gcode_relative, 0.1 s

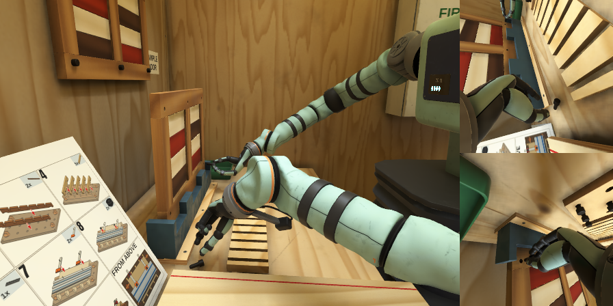R 581 -318 88, 99 10 9, 0 67 -74, 5, tips 12 31 104, 18 49 104, 3 50 106. L 553 99 47, 51 26 -82, -46 89 0, 14, tips 13 -21 105, 13 -58 106, 5 -36 62. Base. Camera 451 593 353, 9 -97 -24, -100 -9 -1

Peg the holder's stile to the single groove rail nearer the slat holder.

T1 G91 G1 X0.3 Y0.4 Z0.3 A0.0 B0.0 C0.0 S0.0
T2 G91 G1 X0.0 Y0.0 Z0.0 A0.0 B0.0 C0.0 S13.7
